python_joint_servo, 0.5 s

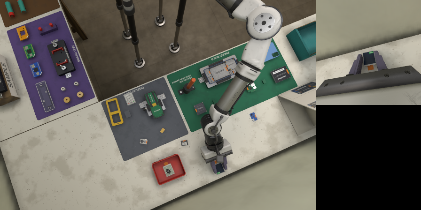R joints -26 97 124 84 151 41 -101, 975 -107 856, 83 -5 -56, -7 -100 -1, 35. Torso joints 663. Base. Camera 737 -293 1731, -12 7 -99, 41 91 1
arm.servo_j([-0.445, 1.697, 2.163, 1.467, 2.642, 0.707, -1.770])
arm.gripper.move(0.035)
torso.move(0.663)
base.move(0.000, 0.000, 0.000)

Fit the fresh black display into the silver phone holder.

arm.servo_j([-0.447, 1.760, 2.166, 1.497, 2.586, 0.702, -1.763])
arm.gripper.move(0.033)
torso.move(0.662)
